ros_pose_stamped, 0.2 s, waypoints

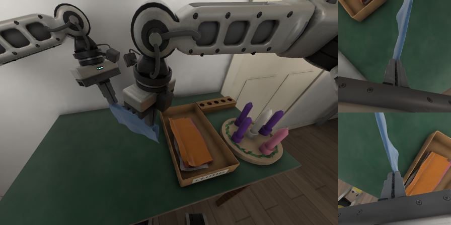R 344 53 886, 11 16 -98, 82 -57 0, 3. L 441 194 886, -11 -16 -98, -83 56 0, 2. Base. Head 0 41. Camera 124 0 1108, 75 0 -66, 0 -100 0
right_pose: {position: {x: 0.3441, y: 0.0529, z: 0.8857}, orientation: {x: -0.881, y: -0.464, z: -0.085, w: 0.046}}
right_gripper: {position: 0.0028}
left_pose: {position: {x: 0.4405, y: 0.1941, z: 0.8857}, orientation: {x: 0.468, y: -0.878, z: 0.044, w: 0.085}}
left_gripper: {position: 0.0021}
base: {forward: 0.0000, left: 0.0000, turn_left: 0.000}
head: {pan: 0.001, tilt: 0.721}

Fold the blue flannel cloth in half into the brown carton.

right_pose: {position: {x: 0.3439, y: 0.0524, z: 0.8858}, orientation: {x: -0.881, y: -0.463, z: -0.084, w: 0.046}}
right_gripper: {position: 0.0033}
left_pose: {position: {x: 0.4408, y: 0.1943, z: 0.8858}, orientation: {x: 0.468, y: -0.879, z: 0.044, w: 0.084}}
left_gripper: {position: 0.0016}
head: {pan: -0.002, tilt: 0.720}
